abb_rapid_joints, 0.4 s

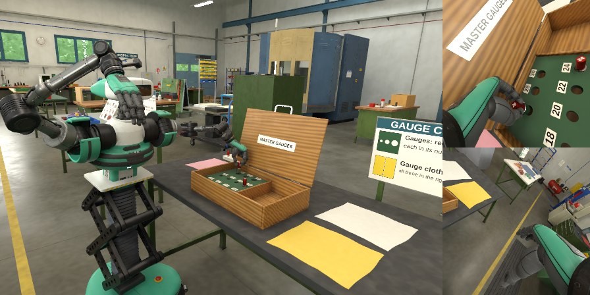R joints 144 52 -88 96 -84 98 -135, 470 -210 441, 0 0 -100, 100 0 0, 96, tips 15 -12 123, 21 106 124, 4 106 125, -13 107 122, -28 104 102. L joints 125 116 -109 132 54 -81 57, 370 488 114, 0 0 -100, -76 -65 0, 8, tips 15 -32 124, 24 -53 125, 6 -58 125, -10 -43 56, -22 -42 51. Torso joints 223. Base. Camera 1242 -667 573, -64 73 -25, 75 66 3
T_ROB_R: MoveAbsJ [143.8,51.9,-87.6,96.1,-83.9,98.3,-135.2], vmax, fine, tool0;
T_ROB_R: g_MoveTo 96.0;
T_ROB_R: Set_thumb [14.9,-12.0,123.1];
T_ROB_R: Set_index [21.1,105.6,124.2];
T_ROB_R: Set_middle [3.9,106.3,125.3];
T_ROB_R: Set_ring [-12.6,106.7,121.6];
T_ROB_R: Set_little [-28.2,104.4,102.2];
T_ROB_L: MoveAbsJ [125.2,116.3,-108.6,131.7,54.1,-81.0,56.9], vmax, fine, tool0;
T_ROB_L: g_MoveTo 8.1;
T_ROB_L: Set_thumb [14.8,-32.2,124.2];
T_ROB_L: Set_index [23.7,-52.7,125.0];
T_ROB_L: Set_middle [6.2,-57.9,125.4];
T_ROB_L: Set_ring [-10.2,-43.3,55.9];
T_ROB_L: Set_little [-22.1,-41.9,51.2];
Set_torso [223.5];
Set_base [0.0,0.0,0.0];

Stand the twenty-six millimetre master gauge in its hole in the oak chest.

T_ROB_L: MoveAbsJ [124.8,116.7,-109.0,132.7,52.8,-80.6,57.8], vmax, fine, tool0;
T_ROB_L: g_MoveTo 0.0;
T_ROB_L: Set_thumb [14.0,-48.3,119.2];
T_ROB_L: Set_index [22.0,-46.6,122.6];
T_ROB_L: Set_middle [5.9,-45.9,119.4];
T_ROB_L: Set_ring [-10.3,-43.5,55.7];
T_ROB_L: Set_little [-21.7,-41.9,51.3];
Set_base [-0.1,0.0,0.0];
